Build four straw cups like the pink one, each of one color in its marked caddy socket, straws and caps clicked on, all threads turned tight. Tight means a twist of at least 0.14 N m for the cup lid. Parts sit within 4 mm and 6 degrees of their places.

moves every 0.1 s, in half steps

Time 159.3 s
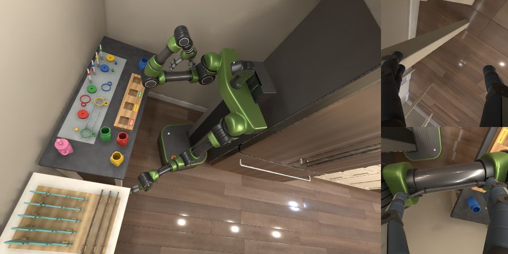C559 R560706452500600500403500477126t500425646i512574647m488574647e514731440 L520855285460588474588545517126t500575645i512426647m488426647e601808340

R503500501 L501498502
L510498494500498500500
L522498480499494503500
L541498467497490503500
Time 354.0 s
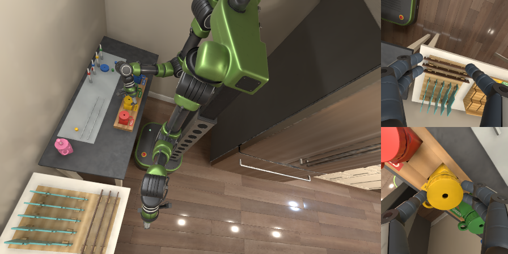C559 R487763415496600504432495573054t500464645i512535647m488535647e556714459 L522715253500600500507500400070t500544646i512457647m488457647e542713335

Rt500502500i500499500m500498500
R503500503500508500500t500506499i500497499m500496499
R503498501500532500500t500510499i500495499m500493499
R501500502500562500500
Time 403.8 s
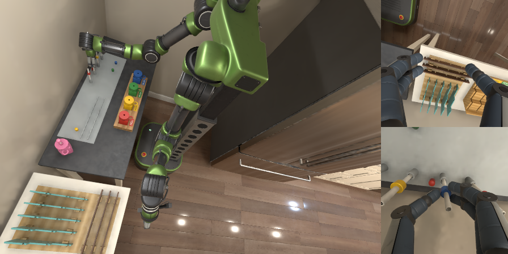C559 R423765474501600493513493401012t500485645i512514647m488515646e511699461 L522715253500600500507500400070t500544646i512457647m488457647e542713335

Rt500505500i500495500m500496500
Rt500499500i500501500m500495500
Rt500503499i500498499m500499499
Rt500506497i500495497m500497498
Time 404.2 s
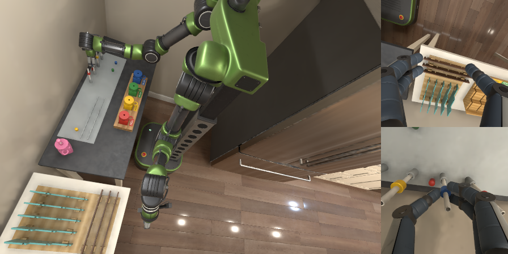C559 R423765474501600493513493401010t500485646i512513647m488512647e511699461 L523715253500600500507500400070t500544646i512457647m488457647e542713335

Rt500507497i500495498
Rm500496499
Rm500496499
hold
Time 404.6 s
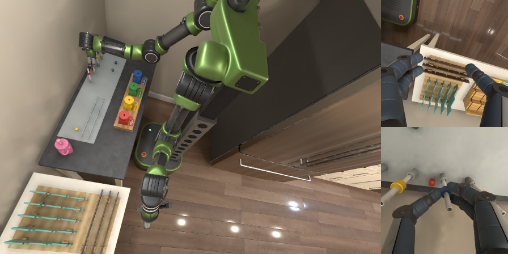C559 R423765474501600493513493401009t500487645i512512646m488513646e511699461 L522715253500600500507500400070t500544646i512457647m488457647e542713335

Ri500495498
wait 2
R501474504
R503442503t500506498m500495498
R507402502
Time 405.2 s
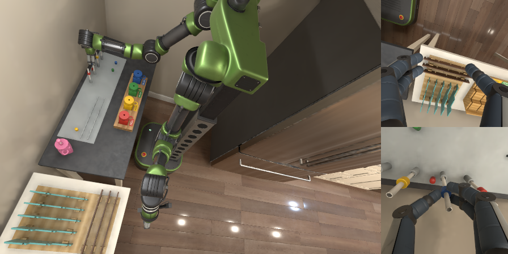C559 R423759474500600493513493401008t500487645i512512646m488513646e512699462 L522715253500600500507500400070t500544646i512457647m488457647e542713335

R518378502498498501500i500494498
R550370502498496501500t500507497m500495498
R587380502499494498500t500508497i500493498m500494498
R624408503499492498500
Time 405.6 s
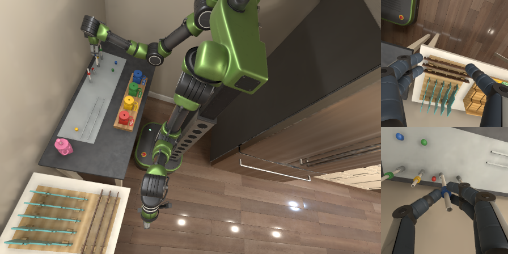C559 R432737474500600493515493401008t500487645i512512646m488513646e517702462 L522715253500600500507500400070t500544646i512457647m488457647e542713335

R646438500499490498500
R662466500499490498500
R666482501499490496500
R669494502499490496500
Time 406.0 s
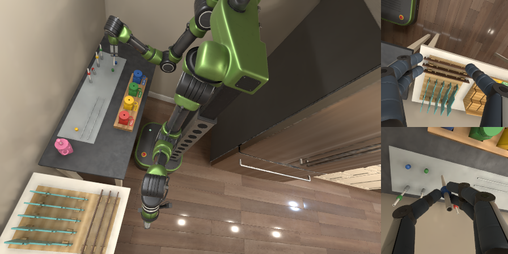C559 R460731474501600492521492403008t500487645i512512647m488513646e538711462 L523715253500600500507500400070t500544646i512457647m488457647e542713335

R666500501499490496500
R660502501499490498500
R649504501499490498500
R617516501499492498500
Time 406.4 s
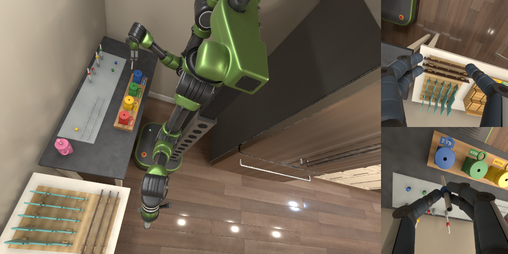C559 R487731473501600492527492404008t500487645i512512647m488513646e565714462 L523715253500600500507500400070t500544646i512457647m488457647e542713335

R582526500
R543524500
R518512502499498498500
hold
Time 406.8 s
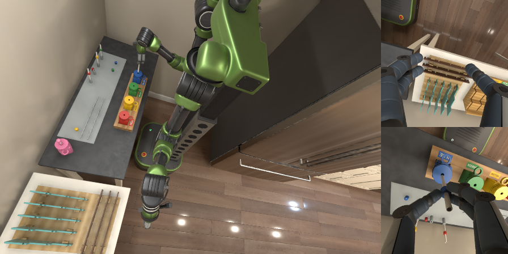C559 R495734473502600491529491405008t500487645i512512647m488513646e577714462 L523715253500600500507500400070t500544646i512457647m488457647e542713335

hold
hold
R502510499
R502520499502500499500
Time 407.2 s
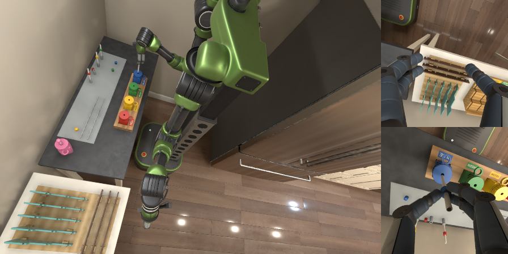C559 R495735473503600491529491405008t500487645i512512647m488513646e577714462 L522715253500600500507500400070t500544646i512457647m488457647e541713335

R502526499
R502524499
R503516501
hold
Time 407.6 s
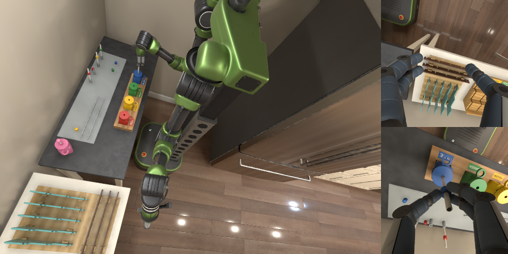C559 R495739473503600492529492405008t500487645i512512647m488513646e579713463 L523715253500600500507500400070t500544646i512457647m488457647e542713335

hold
hold
R501516502t500510496i500491496m500492497
R501536502t500517492i500485493m500486494
R503558501t500523488i500480490m500481491
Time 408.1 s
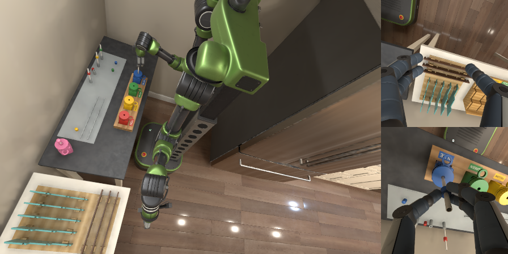C559 R495742473503600492529492405007t500487645i512511646m488512646e580713463 L523715253500600500507500400070t500544646i512457647m488457647e542713335

R503570501
R503574501
R503568501
R501554502
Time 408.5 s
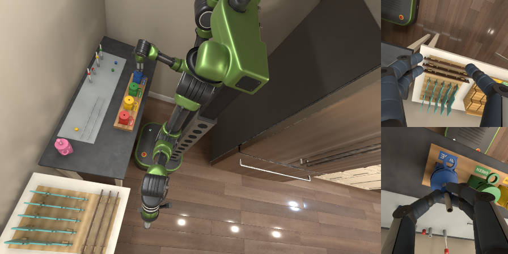C559 R495754473504600492529491405006t500488644i512511646m488512646e583712463 L523715253500600500507500400070t500544646i512457647m488457647e542713335

R501542502
R501532502
R503526501
R503524501
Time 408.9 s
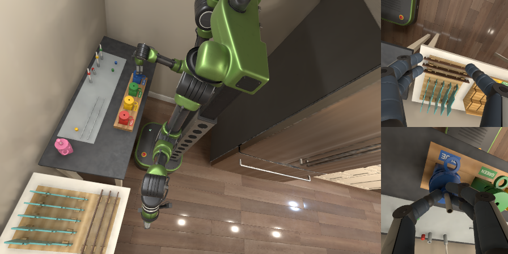C559 R495760473503600492529492405005t500489644i512510645m488512645e584712463 L523715253500600500507500400070t500544646i512457647m488457647e542713335

R503530501
R503532501t500522488i500482492m500482492
R503530501
R502518499
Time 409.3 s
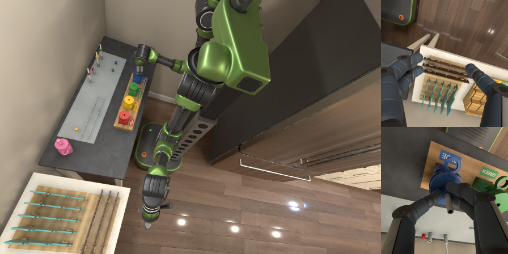C559 R495760473502600493529492405005t500490643i512511645m488512645e584712463 L523715253500600500507500400070t500544646i512457647m488457647e542713336

R502504499
R503492501
R503484501
R503484501
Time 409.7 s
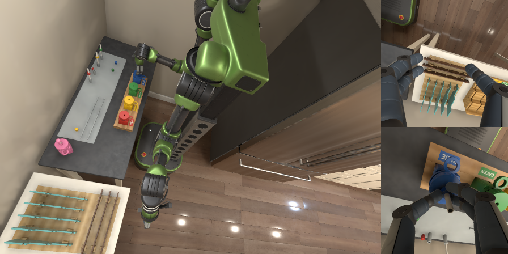C559 R495760473503600492529491405005t500489643i512511646m488512645e584712463 L522715253500600500507500400070t500544646i512457647m488457647e542713335

hold
hold
hold
hold
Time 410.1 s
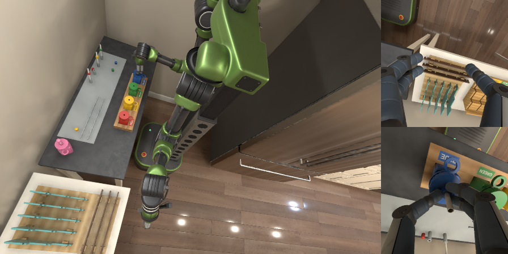C559 R495758473503600492529491405005t500489643i512511646m488512645e584712463 L523715253500600500507500400070t500544646i512457647m488457647e541713335

hold
hold
R501500502
hold
R501498502
R501498502
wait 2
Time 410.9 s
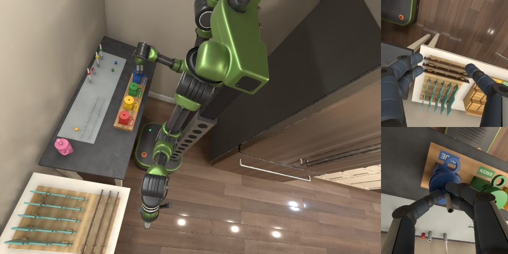C559 R495758473503600492529491405005t500489643i512511646m488512645e583712463 L523715253500600500507500400070t500544646i512457647m488457647e542713335

R501508502
R501516502
R503516501
hold
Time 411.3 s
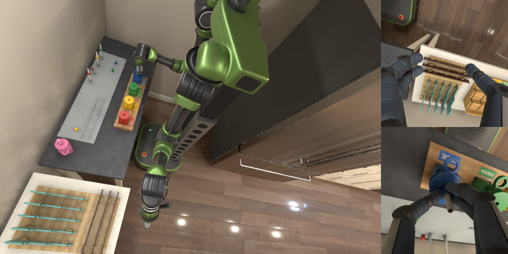C559 R495760473503600492529491405005t500489643i512511646m488512645e584712463 L523715253500600500507500400070t500544646i512457647m488457647e542713335

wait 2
R500500500t500517492i500486494m500486495
Rt500506498i500495499m500495499
Rt500499500i500501500m500501500
R501498502t500498500i500502500m500502500
Rt500497500i500503500m500503500
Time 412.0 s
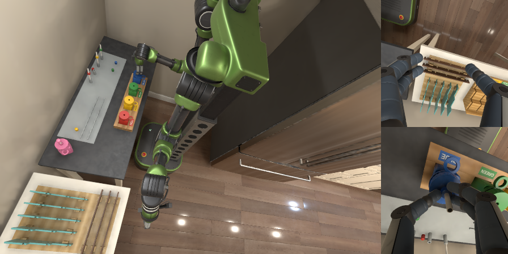C559 R495760473503600492529492405009t500487644i512512646m488514646e584712463 L523715253500600500507500400070t500544646i512457647m488457647e542713335

R501494502i500503500m500503500
R501474502m500503500
R499452503
R487424510i500503500m500501500
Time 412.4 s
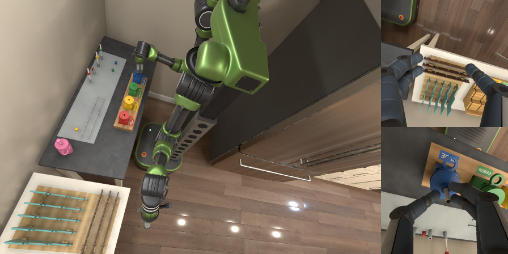C559 R494754473503600492529492405014t500485644i512515646m488517646e583712463 L523715253500600500507500400070t500544646i512457647m488457647e542713335

R467412520500498500500t500497500i500503500m500501500
R428432541500494500500t500496501i500503500m500502501
R393466560500490500500i500502500
R369490576500488500500t500497501
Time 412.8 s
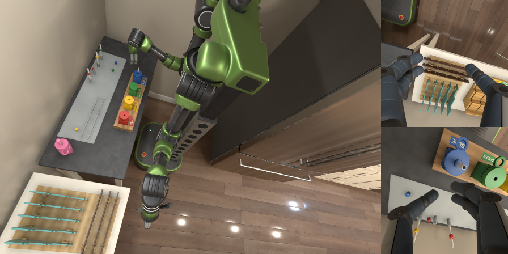C559 R481744481503600492533491406020t500481645i512518646m488519646e569714462 L523715253500600500507500400070t500544646i512457647m488457647e542713335

R360498581500488500500
R360498581501488502500
R362498581501488504500
R364498580503488503500
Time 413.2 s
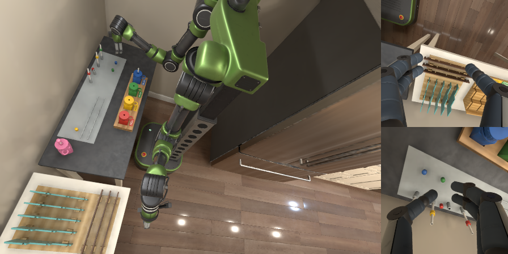C559 R455744495504600492539491409022t500480645i512519646m488519647e544712466 L522715253500600500507500400070t500544646i512457647m488457647e541713335

R364500580501488504500i500501500
R369506576501488502500
R381516569501488502500
R414532549
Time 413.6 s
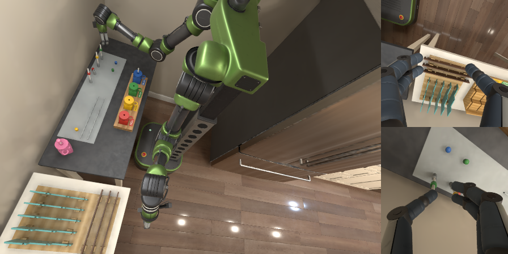C559 R433746508505600493546492412022t500480645i512520646m488519647e522704473 L522715253500600500507500400070t500544646i512457647m488457647e542713335

R450544531501496504500
R479536513501498504500
hold
hold
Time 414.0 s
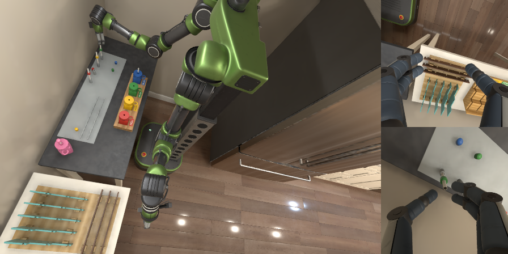C559 R428751511504600494547493412022t500480645i512520646m488519647e517701475 L523715253500600500507500400070t500544646i512457647m488457647e542713335

hold
hold
hold
hold
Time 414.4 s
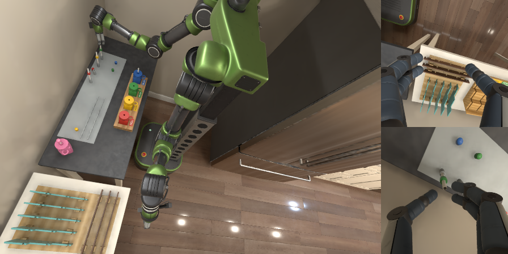C559 R428751511504600494547493412022t500480645i512520646m488519647e517701475 L522715253500600500507500400070t500544646i512457647m488457647e542713335

R503520501
R503542501
R503560501
R503562501
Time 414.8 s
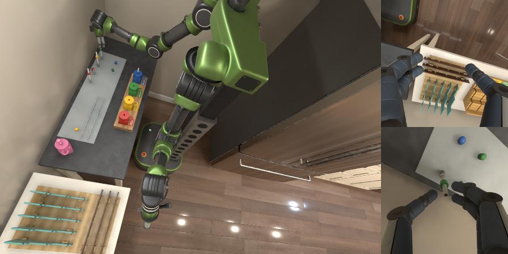C559 R428757511504600494547493412022t500480645i512520646m488519647e517701475 L523715253500600500507500400070t500544646i512457647m488457647e542713335

R503552501
R503538501
R503520501
hold
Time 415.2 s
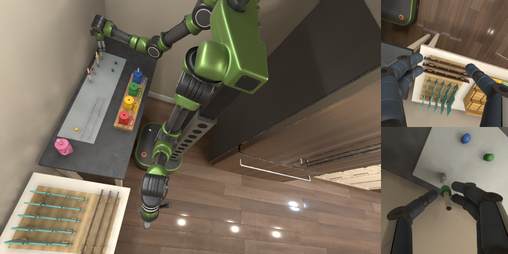C559 R428765511504600494547493412022t500480645i512520646m488519647e517701475 L522715253500600500507500400070t500544646i512457647m488457647e542713335

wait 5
R502498499
hold
hold
hold
Rt500503500i500497500m500496500
Rt500504500i500496500m500495500
